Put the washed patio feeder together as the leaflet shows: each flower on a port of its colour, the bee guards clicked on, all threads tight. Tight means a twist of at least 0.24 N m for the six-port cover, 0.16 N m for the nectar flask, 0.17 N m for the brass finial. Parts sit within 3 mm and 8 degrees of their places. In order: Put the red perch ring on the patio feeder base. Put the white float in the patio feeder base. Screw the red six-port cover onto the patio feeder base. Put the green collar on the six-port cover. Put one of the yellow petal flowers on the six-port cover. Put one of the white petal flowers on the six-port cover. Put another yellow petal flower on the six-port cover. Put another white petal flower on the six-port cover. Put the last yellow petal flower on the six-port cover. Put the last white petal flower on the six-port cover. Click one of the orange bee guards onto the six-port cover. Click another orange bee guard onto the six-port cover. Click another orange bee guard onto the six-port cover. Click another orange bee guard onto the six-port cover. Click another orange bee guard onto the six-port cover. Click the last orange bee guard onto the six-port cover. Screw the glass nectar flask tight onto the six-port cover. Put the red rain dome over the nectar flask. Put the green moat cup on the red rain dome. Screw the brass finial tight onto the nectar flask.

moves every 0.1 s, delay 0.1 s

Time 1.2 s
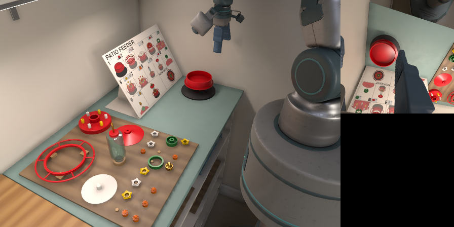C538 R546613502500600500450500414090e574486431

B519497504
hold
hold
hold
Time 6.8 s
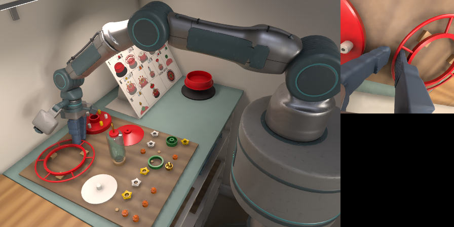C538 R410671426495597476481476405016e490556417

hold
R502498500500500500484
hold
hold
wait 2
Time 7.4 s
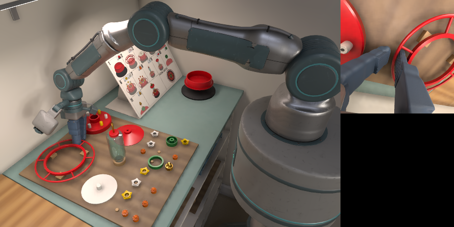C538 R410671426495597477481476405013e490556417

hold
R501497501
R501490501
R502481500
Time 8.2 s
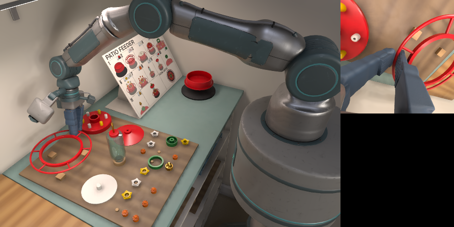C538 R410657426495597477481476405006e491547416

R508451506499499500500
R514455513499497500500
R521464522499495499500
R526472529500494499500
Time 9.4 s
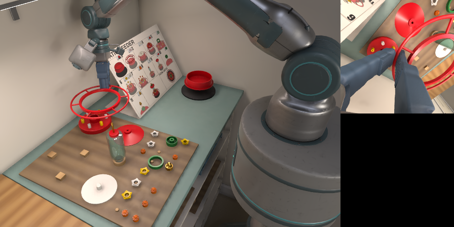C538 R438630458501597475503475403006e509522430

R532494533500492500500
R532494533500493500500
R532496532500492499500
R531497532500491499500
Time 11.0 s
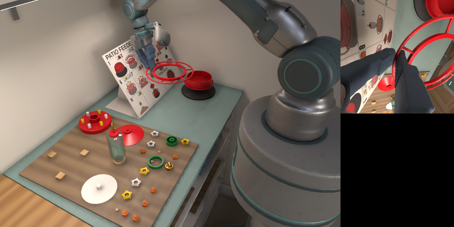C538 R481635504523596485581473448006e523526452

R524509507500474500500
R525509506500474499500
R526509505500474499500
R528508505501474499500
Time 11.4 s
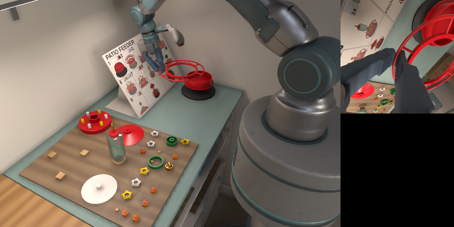C538 R489639507526596493594473478006e526523452

R531509505501474499500
R533508505500474499500
R533509505500474499500
R533508505501476499500
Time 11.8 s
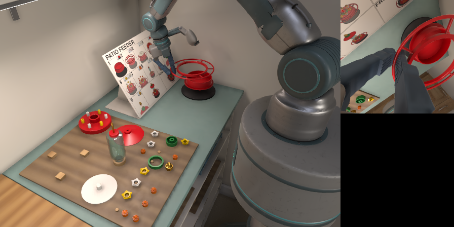C538 R503644511527596505594472520006e530518452

R527508503501482499500
R518508502500488500500
R509505500500494500500
R503501499
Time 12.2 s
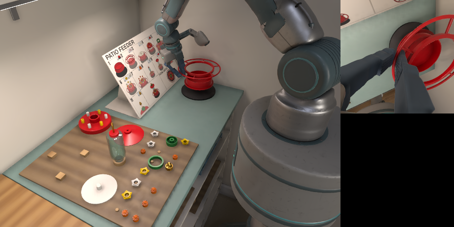C538 R513648513525596512586472542006e535515453

hold
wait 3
R500499498
R500499497
hold
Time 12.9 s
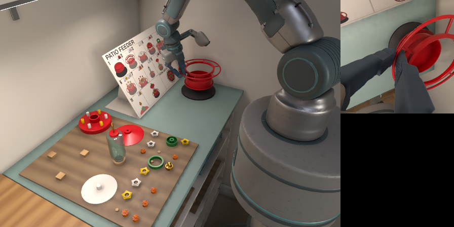C538 R513648513525596513586472542006e535515453

hold
hold
R500505497
R500511496499500501500
R500514496499500502500
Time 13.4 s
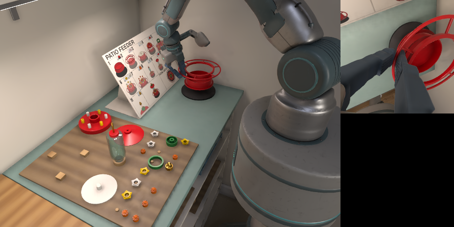C538 R513649512525596513586472542006e535515453

R500512498
R501509498500500501500
R501506498
R500505498
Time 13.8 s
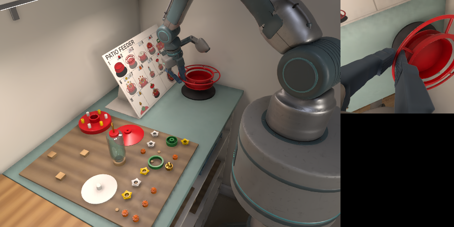C538 R513655511524597511587474542006e534518455

R500506499
R500508499
R501510499
R501511498
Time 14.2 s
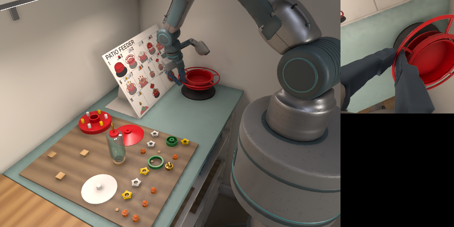C538 R513658511523597511587474542006e533520456

R501510498
R500506498
R500501499
hold
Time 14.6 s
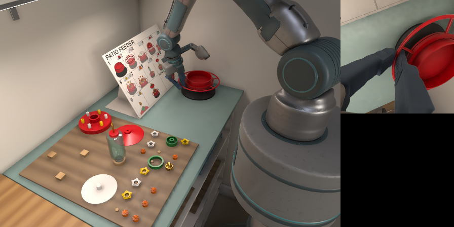C538 R513663511523597511587474542006e532524458

hold
R501499499500500500521
hold
hold
R500498498
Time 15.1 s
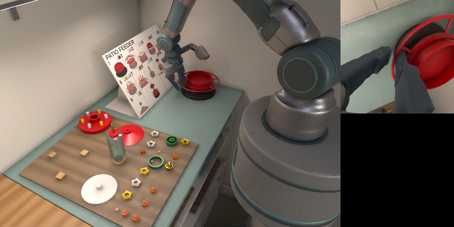C538 R513663511523597511587474542014e532524458

R500498498499500502500
R500499498497500507500
R500493498496500508500
R498481498497500505500
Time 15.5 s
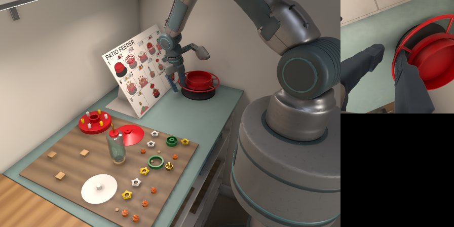C538 R513663511519598509588479543028e534523458

R494475489499500502500
R490478474500500501500
R487486457
R483491445
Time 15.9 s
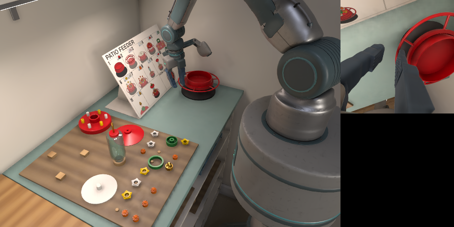C538 R511655507514599507589484544028e536516454

R481494439
R481494437
R481494437499500501500
R481495436
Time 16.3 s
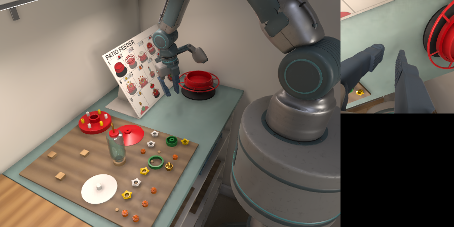C538 R503652483514599507589484543028e530508441

R480495436
R480495436
R480495437
R481495437
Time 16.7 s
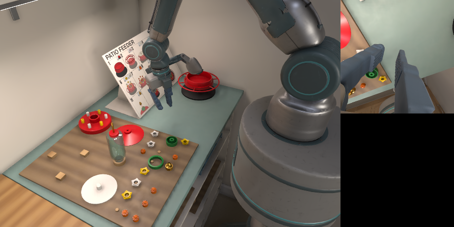C538 R495650456514599507589485543028e524502426

R481495437499500501500
R480495437
R478495438
R476497439
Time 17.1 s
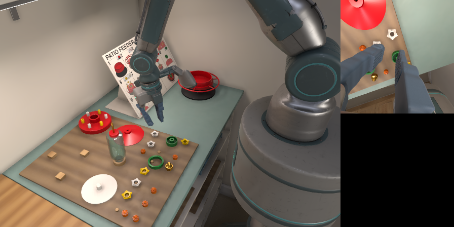C538 R486649430513599507589485543028e519500410

R471499441
R467502443498500501500
R461505448
R456508453498500502500
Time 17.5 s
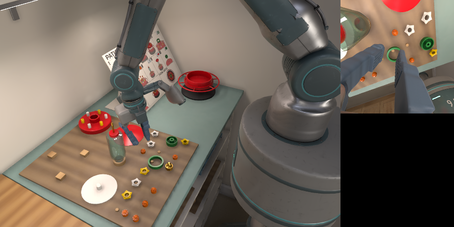C538 R475648405513599507589486543028e513501395

R451511459
R447513464499500502500
R448515469499500502500
R454516473
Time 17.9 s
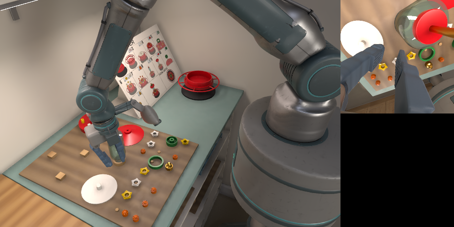C538 R455653387512599506589487544028e504511384

R466517481
R482517490499500502500
R494513497
R499506500
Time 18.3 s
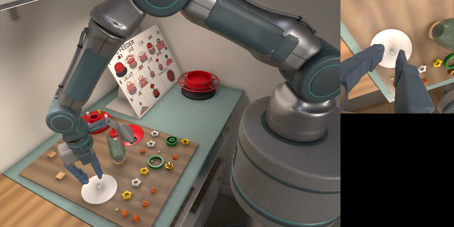C538 R440660378511599506589488544028e496524379

hold
hold
hold
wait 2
R502499502
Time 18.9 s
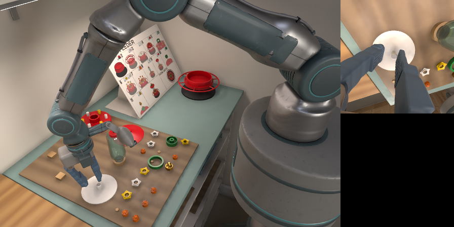C538 R440662378510599505589489544028e496525379

hold
R502498502
hold
hold
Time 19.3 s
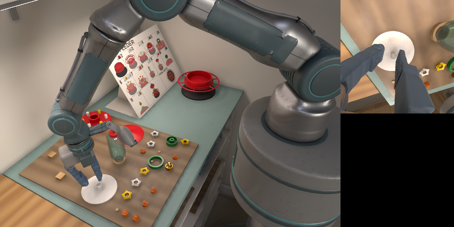C538 R440662378510599505589489544028e496525379

R504496497
R507494495
R508497494
R507502495
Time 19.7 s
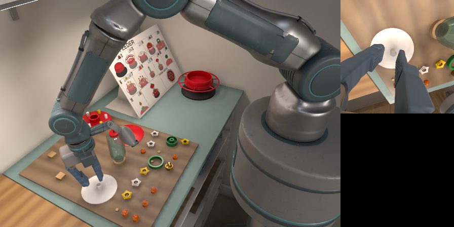C538 R442661377509599505589489544028e496523379

hold
hold
hold
hold
R503505501
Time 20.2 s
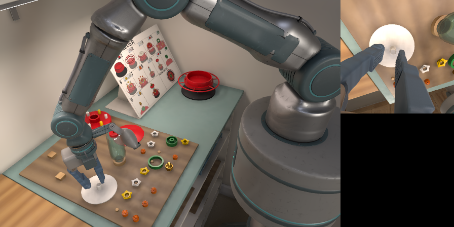C538 R443662376510599505589489544028e497523378

R503511501
R504515501
R503515501
R502512500
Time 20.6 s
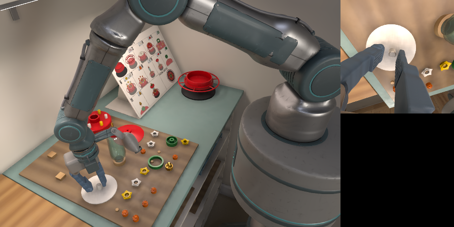C538 R443667376510599505589489544028e495526378

R499506499
R499502499
hold
hold
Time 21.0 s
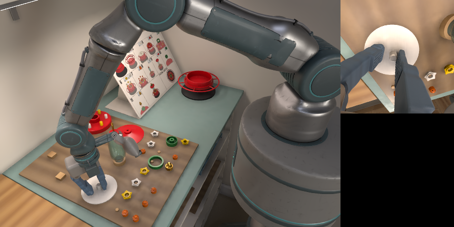C538 R443670376510599505589489543028e494529378

hold
R502498501499500500481
hold
hold
R501499500
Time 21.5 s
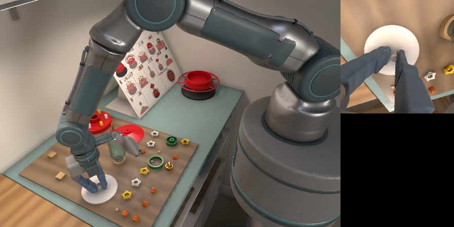C538 R443670376510599504589489544015e494529378

R501494500
R502484500
R512473502500502500500
R529467506500506500500
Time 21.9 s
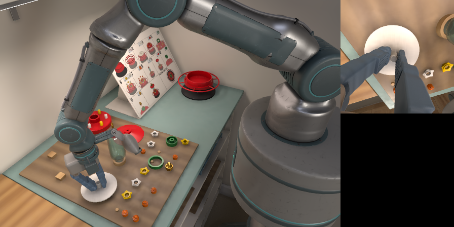C538 R443666376510599504589490543014e495527378

R544465511500508500500
R553465517500509499500
R553470527501510499500
R549478539501509499500
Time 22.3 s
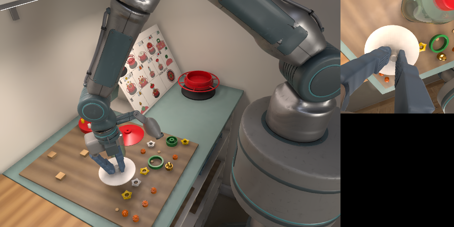C538 R461653382509600503594490532014e505510381

R544486549500507498500
R540491556500506498500
R536494559500506499500
R533497560501505499500
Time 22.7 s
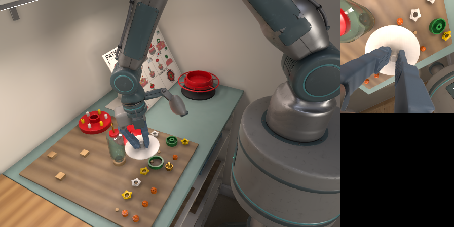C538 R478647402511599502597489523014e515499393

R532498561501504499500
R531499562501504499500
R531499562501505500500
R531499562501505500500
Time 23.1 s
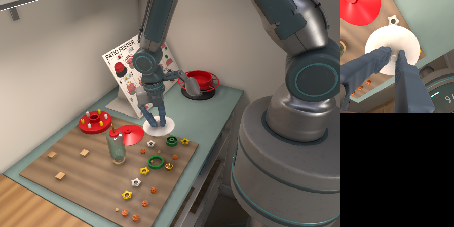C538 R491647428511599501598489516014e522497409

R531499561501504499500
R530499562501504499500
R530499562502504499500
R531498562502504500500
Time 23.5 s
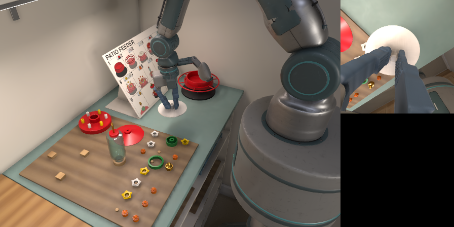C538 R503647453511599500599489510014e530497425

R531499561501504499500
R530499562501505499500
R530499562501505499500
R531499561501504499500
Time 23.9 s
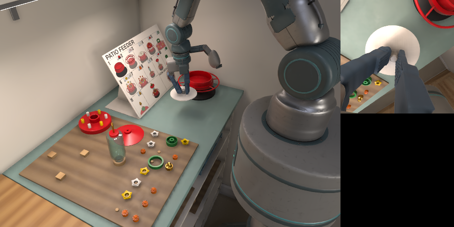C538 R516646479511599499599489503014e539500440

R531499561501504500500
R530499562501504500500
R528499559501504499500
R526499553501504499500
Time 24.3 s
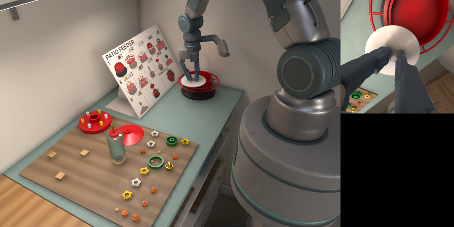C538 R528646505511599498599489497014e548505452

R521500542
R515503528502502500500
R508504515
hold
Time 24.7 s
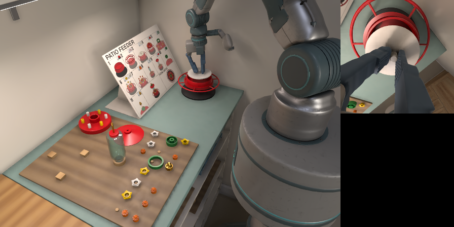C538 R536647520511599499599488493014e553512461

hold
hold
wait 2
R500499497
hold
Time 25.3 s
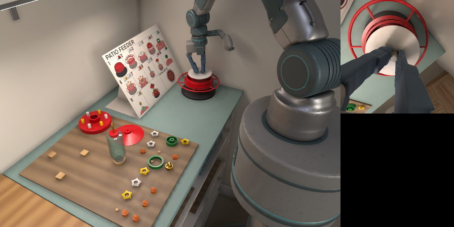C538 R536648521512599499599488493014e553513462

hold
hold
R499503500500500501500
R499507501500500503500
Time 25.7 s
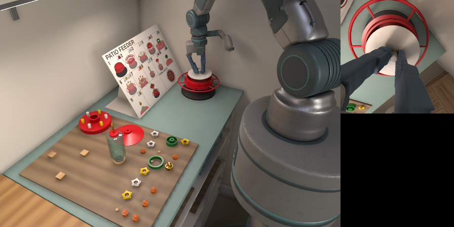C538 R536648521512599499599488493014e553513462

R499508501
R500506499
R500505498
R501506498
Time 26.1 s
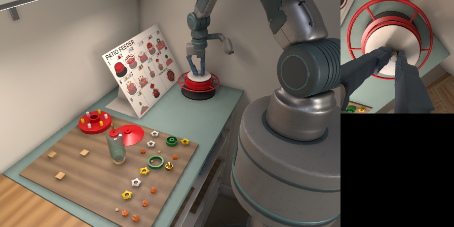C538 R535651521509600499599491493014e553515463

R501509499
R501511499
R500512499
R500510499
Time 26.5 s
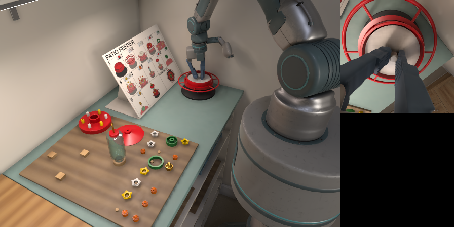C538 R535656521509600499599491493014e553517465

R500505498
R501501498
hold
hold
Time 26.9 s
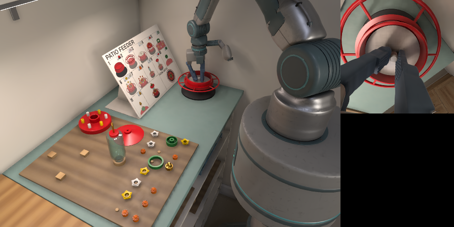C538 R535659521509600499599491493014e552519466

R500499499500500500510
R500499499500500500506
hold
hold
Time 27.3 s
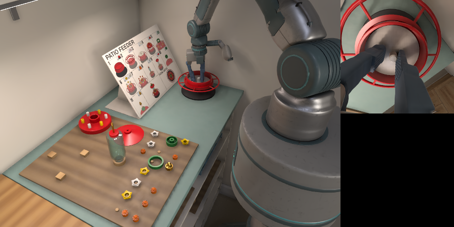C538 R535659521509600499599491493024e552520466

hold
hold
R500497499
R501491499
R501485499
